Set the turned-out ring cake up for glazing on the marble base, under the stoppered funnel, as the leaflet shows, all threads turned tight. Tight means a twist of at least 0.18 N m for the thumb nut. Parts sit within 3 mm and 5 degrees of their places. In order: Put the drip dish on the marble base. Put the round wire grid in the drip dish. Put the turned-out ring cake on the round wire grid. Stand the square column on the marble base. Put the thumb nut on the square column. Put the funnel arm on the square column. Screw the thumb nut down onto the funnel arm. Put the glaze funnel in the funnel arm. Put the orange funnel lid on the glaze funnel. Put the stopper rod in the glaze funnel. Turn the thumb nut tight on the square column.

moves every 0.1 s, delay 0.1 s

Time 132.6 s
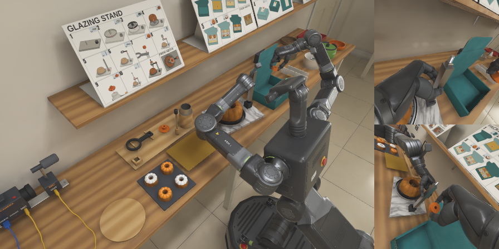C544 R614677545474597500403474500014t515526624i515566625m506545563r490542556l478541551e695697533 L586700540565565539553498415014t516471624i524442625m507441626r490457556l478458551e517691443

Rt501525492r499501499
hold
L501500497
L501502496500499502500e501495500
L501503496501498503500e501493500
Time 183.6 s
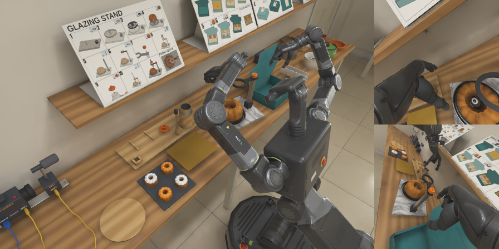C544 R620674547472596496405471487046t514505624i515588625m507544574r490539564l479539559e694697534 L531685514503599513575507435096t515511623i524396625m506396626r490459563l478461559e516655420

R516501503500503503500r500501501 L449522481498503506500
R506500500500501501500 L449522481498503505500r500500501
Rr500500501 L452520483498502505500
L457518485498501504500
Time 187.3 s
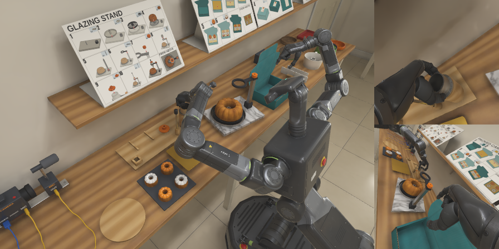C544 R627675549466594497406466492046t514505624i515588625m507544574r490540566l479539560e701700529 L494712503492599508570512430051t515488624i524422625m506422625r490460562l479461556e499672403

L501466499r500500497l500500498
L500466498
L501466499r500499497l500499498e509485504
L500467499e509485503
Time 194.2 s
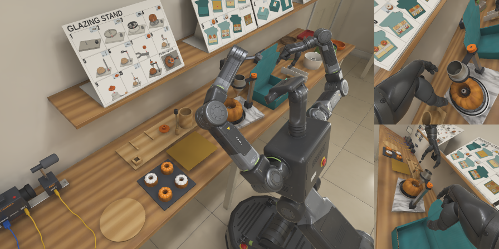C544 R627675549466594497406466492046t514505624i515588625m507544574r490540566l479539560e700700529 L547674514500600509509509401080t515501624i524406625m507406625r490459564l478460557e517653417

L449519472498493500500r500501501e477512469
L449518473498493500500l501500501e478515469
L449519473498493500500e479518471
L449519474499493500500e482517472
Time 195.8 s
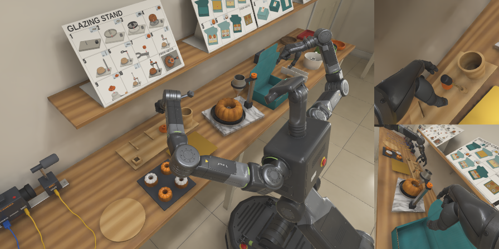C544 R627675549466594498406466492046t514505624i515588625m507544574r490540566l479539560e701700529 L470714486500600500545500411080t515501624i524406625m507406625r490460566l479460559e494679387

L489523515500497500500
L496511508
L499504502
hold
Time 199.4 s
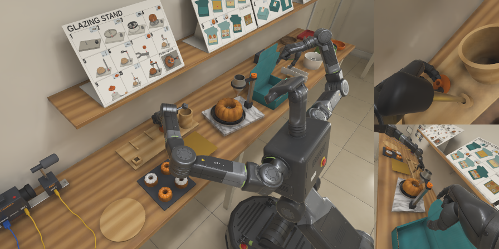C544 R627675549466594497406466492046t514505624i515588625m507544574r490540566l479539560e701700529 L465738492500600500550500414022t516473624i523437625m506435624r490459559l478459553e492689394

Lt500496499
Lt500495499i500505499m500503500
hold
Li499505499
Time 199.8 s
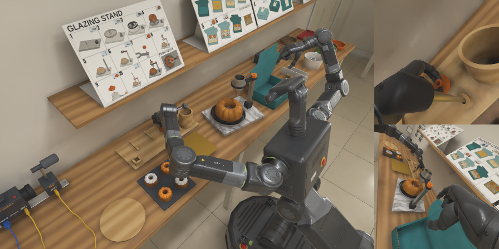C544 R627675549466594497406466492046t514505624i515588625m507544574r490540566l479539560e701700529 L465738492500600500550500414018t515472624i524438625m506439624r490458558l478459553e492689394

Lt501494499i499505499m500502500
hold
L500498498
L500489497t501493498i499506498r500499499
L501477495t502491498i499507498m500502499l500500499
L502464485501502500500r500499498
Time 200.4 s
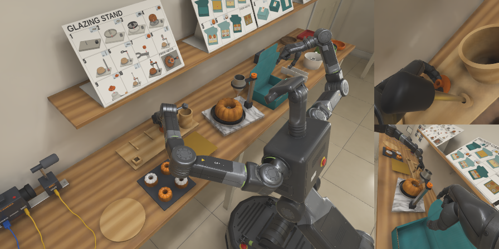C544 R627675549466594497406466492046t514505624i515588625m507544574r490540566l479539560e701700529 L465737492500600499550499414017t515472624i524439626m507440625r490458558l478459553e492689393

L505458472501503500500t502490498i499508498m499503499e502482473
L508456461500504500500l500499499e502484466
L512455458500504500500t502490498m500503499e503485464
L516454461500505500500t502488497i498509497m500503499e505488466
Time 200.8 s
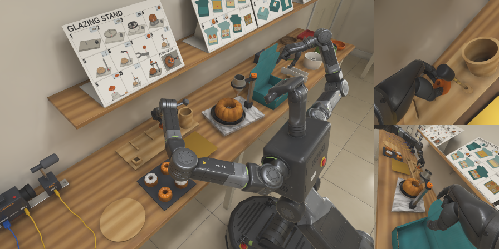C544 R627675549466594497406466492046t514505624i515588625m507544574r490540566l479539560e701701529 L466723483500600500548500412016t515471624i524439626m506441624r490457556l478459552e493683384

L521452465500506499500t502487497i498510497e506488471
L527449473500507499500t502486496i498511496e507485480
L532450480500508499500e507484488
L537451491500508500500e507481499
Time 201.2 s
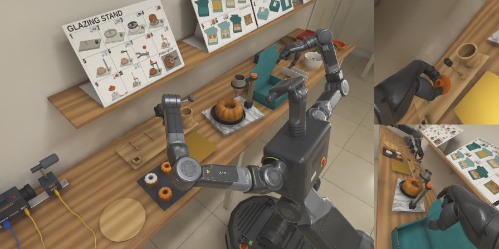C544 R627675549466594497406466492046t514505624i515588625m507544574r490540566l479539560e701700529 L474705470500600501541501409015t515471624i525439626m506441624r490457556l478458551e495678373

L541453501500508500500t503487496e508477508
L544456511500508499500
L545460517500508499500
L546466522500508499500
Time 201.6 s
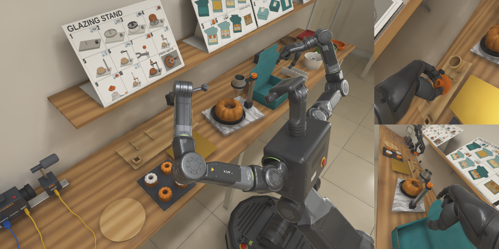C544 R627675549466594497406466492046t514505624i515588625m507544574r490540566l479539560e701700529 L489687470500600501531501405015t515471624i525439626m506442624r490457556l478458551e498670374

L547470526500508500500
L549475529500508500500e513478534
L549480532500508499500e515479535
L549485533501507499500e516481536
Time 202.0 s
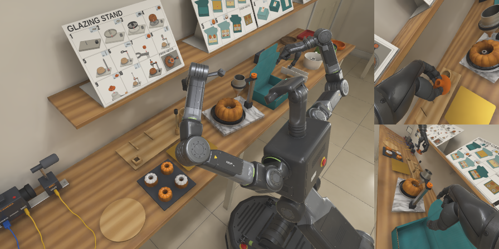C544 R627675549466594497406466492046t514505624i515588625m507544574r490540566l479539560e701700529 L507675480500600501521500402015t515471624i525439626m506442624r490457556l478458551e502661386

L549488534501507499500e517484537
L550491535501506500500t504487496i497512496
L549494536501505500500
L549497537501505500500
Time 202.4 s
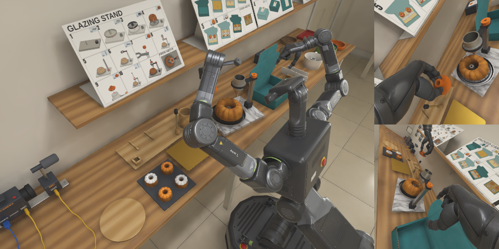C544 R627675549466594498406466492046t514505624i515588625m507544574r490540566l479539560e700700529 L526670494501600501512501401015t515471624i525439626m506442624r490457556l478458551e509655400

L548499537500505499500e526491541
L548501538500504499500e530492541
L548501538501503500500e532494540
L545503535501503500500e531498538
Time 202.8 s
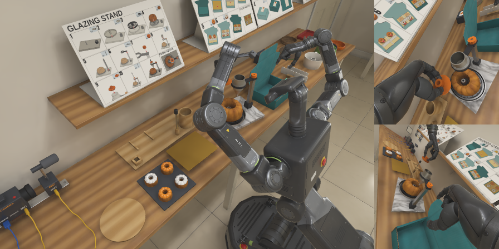C544 R627675549466594498406466492046t514505624i515588625m507544574r490540566l479539560e700700529 L545670510502600500505500400015t516471624i524439626m506442624r490457556l478458551e518651416

L541503533501503500500e532499535
L532504526
L524503519501501500500
L513501509501501500500
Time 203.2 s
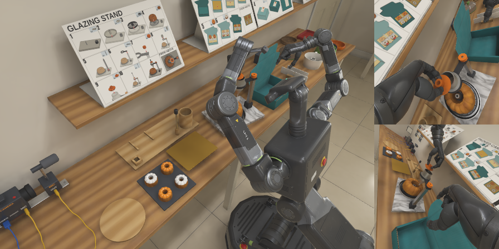C544 R627675549466594497406466492046t514505624i515588625m507544574r490540566l479539560e701700529 L561672523502600501502500400015t516471624i524439626m506442624r490457556l478458551e530650430

hold
hold
hold
hold
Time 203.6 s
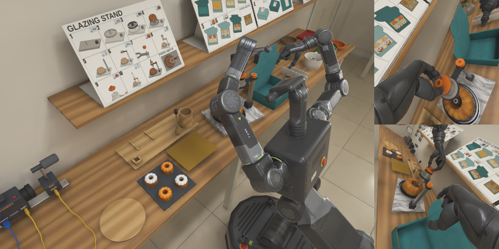C544 R627675549466594497406466492046t514505624i515588625m507544574r490540566l479539560e700700529 L564672526502600501501501400015t516471624i524439626m506442624r490457556l478458551e532651433

L499500498501500499500
L497501498503500498500
L495502497504500497500
L496503497
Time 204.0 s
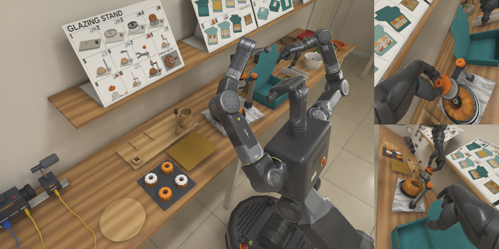C544 R627675549466594497406466492046t514505624i515588625m507544574r490540566l479539560e700700529 L564673526503600503501503400015t516471624i524439626m506442624r490457556l478458551e531651432

L499505497
L501506498
L501506498t502487497m501501500
L500505499
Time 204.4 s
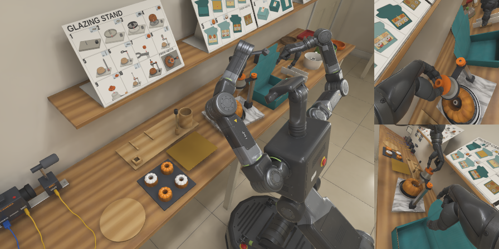C544 R627675549466594497406466492046t514505624i515588625m507544574r490540566l479539560e700700529 L563675526505600505501505400015t516471624i524439626m506442624r490457556l478458551e528652431

hold
L500499498
hold
hold
hold
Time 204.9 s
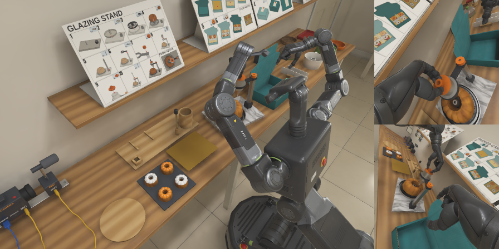C544 R627675549466594497406466492046t514505624i515588625m507544574r490540566l479539560e701700529 L563676526505600505501505400016t516471624i524439626m507442625r490457556l478458551e528653431

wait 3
L500498499t501494499i499506499m500501500
Lt500501500i500499500m500499500
hold
L500496498t500501500i500498500m500498500
L500487497t500502500i500498500m500497500
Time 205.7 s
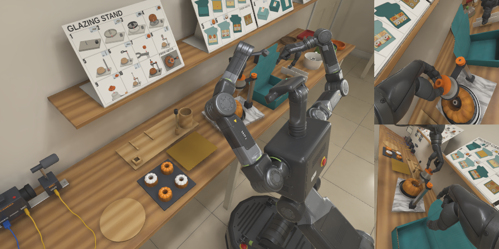C544 R627675549466594497406466492046t514505624i515588625m507544574r490540566l479539560e700700529 L563676526505600505501505400018t516473624i524437626m507441625r490457556l478458551e528653431

L498478496500499499500t500503500i500497500m500496500
L492473490500497495500t500508500i500491499m500489500r500501504l500500502
L484475483500494490500t499513500i499486499m500484500l501502505
L475485476501490485500t499516500i499483499m500481500r500503504l501503504
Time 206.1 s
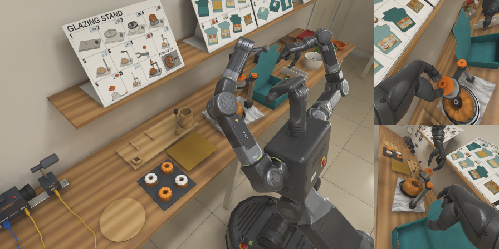C544 R627675549466594497406466492046t514505624i515588625m507544574r490540566l479539560e700700529 L562669525507600505502505400027t516476624i524433626m507435625r490458557l478458552e529651430

L470495473502487481500t499515500i500485500m500484500r500501505l501502504e466507469
L463504471502485478500t500508500i500491500r500501505l500500503e459514462
L459508470503485478500r500499503e458520458
L454511469504486479500r500500502l500500502e458527456
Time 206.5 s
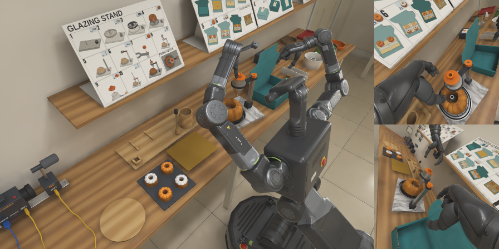C544 R627675549466594497406466492046t514505624i515588625m507544574r490540566l479539560e701700529 L552666515529595510519504402065t515494625i524414625m507414625r490460564l479461557e517654418

L451512467505486479500e462528451
L448513467506487480500
L449514467506488482500
L449515469506489484500
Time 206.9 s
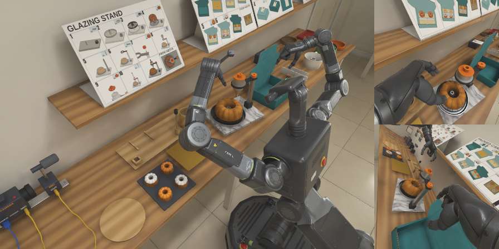C544 R627675549466594497406466492046t514505624i515588625m507544574r490540566l479539560e701700529 L534671504551583524539503408066t515494624i524413625m507413625r490460566l478461559e502665399

L449515469507489484500e483533454
L448517469508488484500e487534451
L449518468510487483500e492535450
L450521469511486482500e496537452
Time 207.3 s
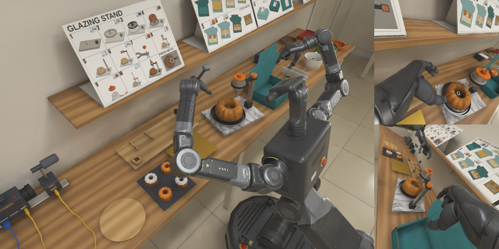C544 R627675549466594497406466492046t514505624i515588625m507544574r490540566l479539560e701700529 L515676493562567540553502415066t515494625i524413625m507413625r490460566l478461559e494678380

L452522471512485482500e500537454
L455524473513485483500e504535457
L457527474514485484500e507533460
L459530476516486484500e510530462
